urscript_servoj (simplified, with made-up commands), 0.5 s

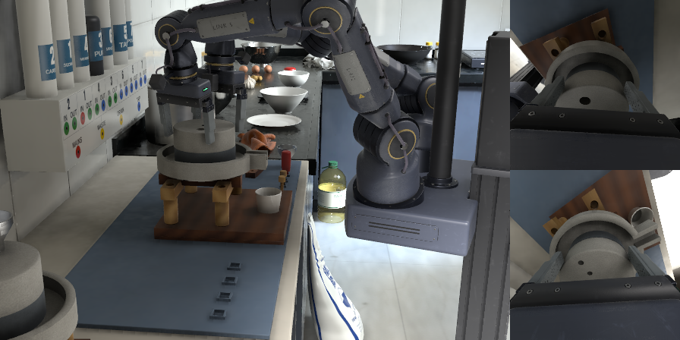R joints -46 72 33 32 -39 94 -19, 430 275 221, 1 8 -100, -99 14 0, 108. L joints 48 19 40 83 -23 81 -103, 444 383 220, 0 -16 -99, 99 -12 2, 100. Torso joints 512. Base. Camera -246 1548 565, 40 -87 -30, -91 -42 0
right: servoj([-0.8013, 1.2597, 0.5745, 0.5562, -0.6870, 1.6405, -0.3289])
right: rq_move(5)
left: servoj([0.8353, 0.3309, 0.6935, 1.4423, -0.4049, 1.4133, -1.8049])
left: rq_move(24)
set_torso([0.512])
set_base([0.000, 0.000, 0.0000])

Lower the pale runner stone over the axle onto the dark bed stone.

right: servoj([-0.7894, 1.2400, 0.5800, 0.6050, -0.6839, 1.5668, -0.3035])
right: rq_move(32)
left: servoj([0.8429, 0.3442, 0.7040, 1.4374, -0.3670, 1.4345, -1.8372])
left: rq_move(32)
set_base([0.000, 0.000, -0.0002])
